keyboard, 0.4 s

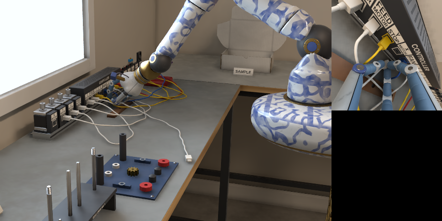R -183 498 1681, -68 63 37, 14 -39 91, 9, tips 0 -14 146, 9 5 145, -11 8 146. Base. Camera 527, 1 31 95, 100 -2 0

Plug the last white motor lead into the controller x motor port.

> d3 s3 k1 e1 l2 thumb 0 -1 1 index 1 0 1 middle -1 1 1
